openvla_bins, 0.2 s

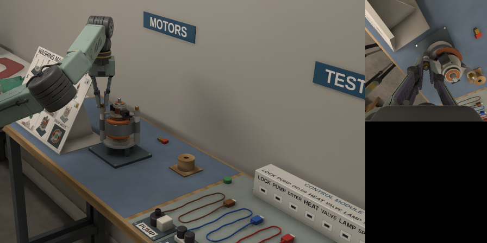R -265 -68 1705, -4 92 39, 99 -2 15, 12. Base. Camera 791, 4 -92 -38

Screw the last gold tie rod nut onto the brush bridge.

128 128 128 128 129 129 49 128 128 128
